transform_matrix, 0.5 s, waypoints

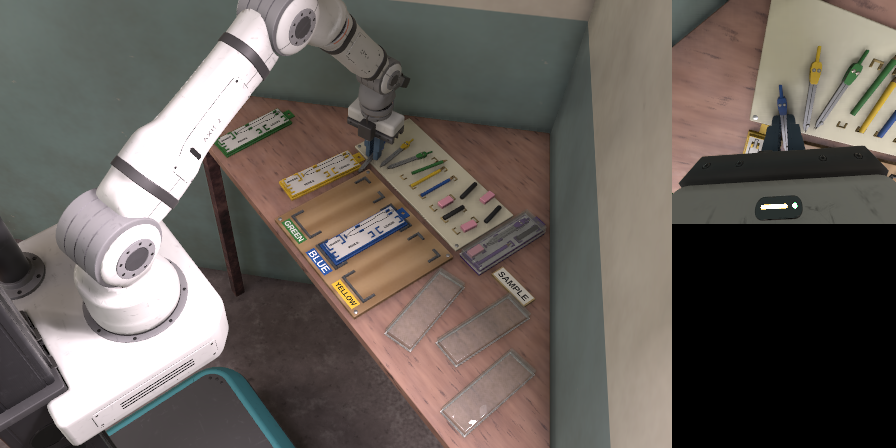R 660 130 20, -1 0 -100, 32 -95 0, 8. Base. Camera -39 -668 1151, 36 49 -80, 80 -60 0
matrix: 0.947 0.321 -0.007 0.660 0.321 -0.947 -0.001 0.130 -0.007 -0.001 -1.000 0.020; gripper: 0.008
base: 0.000 0.000 0.000

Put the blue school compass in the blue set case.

matrix: 0.963 0.271 -0.005 0.644 0.271 -0.963 0.000 0.110 -0.005 -0.001 -1.000 0.065; gripper: 0.000
